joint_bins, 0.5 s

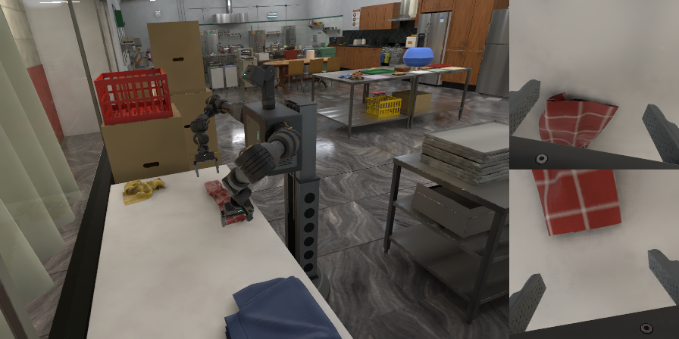R joints 101 75 -123 133 -52 3 51, 332 -328 845, -2 42 -91, 100 4 0, 110. L joints 110 55 -147 144 -29 -16 69, 305 242 845, 1 -42 -91, 100 4 0, 110. Torso joints 693. Base. Camera 553 1417 1604, -26 -88 -40, -95 30 -5

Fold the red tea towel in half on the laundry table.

129 88 134 134 118 106 172 115 128 128 128 128 128 128 128 255 128 128 128 128
